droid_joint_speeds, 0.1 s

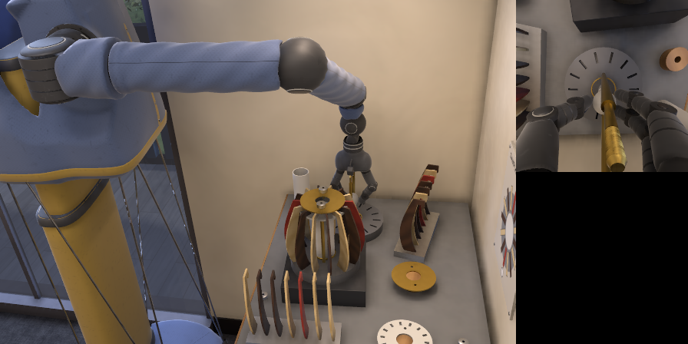R joints 91 2 -121 83 -59 4 2, 749 129 113, 0 0 -100, -98 17 0, 35, tips 0 -28 177, 15 30 178, -15 29 177. Torso joints 899. Base. Camera 760 -1311 1071, -18 84 -51, 98 16 -10

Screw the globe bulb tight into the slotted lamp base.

[0.18, -0.12, -0.31, 0.05, 0.30, 0.19, -1.35, 0.78, 0.000, 0.000, 0.000, 0.000, -0.015, -0.009, 0.000, 0.000, 0.000, -0.001, 0.000, 0.000, 0.00]
